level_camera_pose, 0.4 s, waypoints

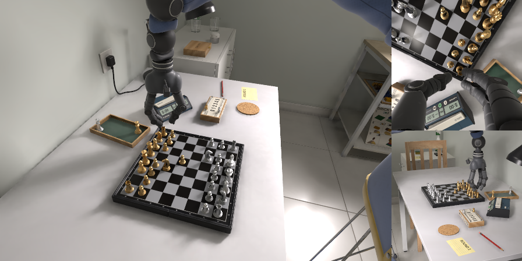R -85 444 627, 0 100 0, -99 0 -17, 20, tips 0 -22 177, 15 20 178, -15 21 178. Camera 532, 2 62 79, 100 -4 0
R479611407500600500401500483020t500500500i500500500m500500500

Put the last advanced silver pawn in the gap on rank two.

R518607396500600500401500485020i500499500
